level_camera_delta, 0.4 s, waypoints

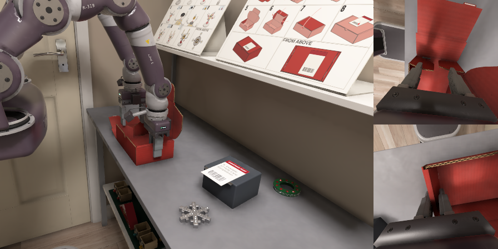R -77 417 784, -1 100 3, -51 -3 86, 20. L -184 380 954, 0 100 0, 86 0 50, 65. Base. Camera 454, 3 37 93, 100 -7 0

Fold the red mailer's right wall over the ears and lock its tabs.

R503510494493500496489 L498507500500500501501 B500500500
